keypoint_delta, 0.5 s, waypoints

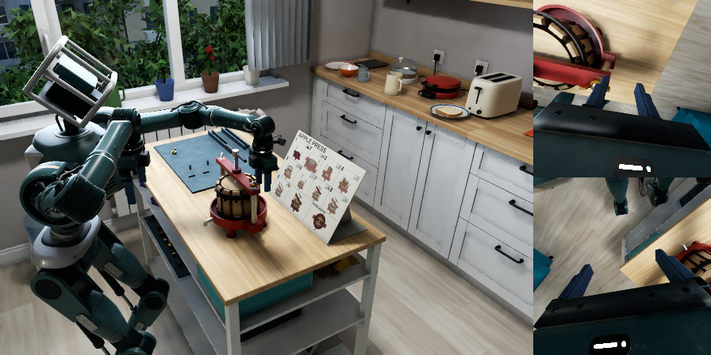R -371 640 1078, -1 100 0, 0 0 100, 110. L -18 749 1284, 0 100 0, 50 1 -87, 46. Base. Camera 1000, 0 49 87, 100 1 0

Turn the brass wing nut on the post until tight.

R500500500 L460501501498499501503500494 B500500500
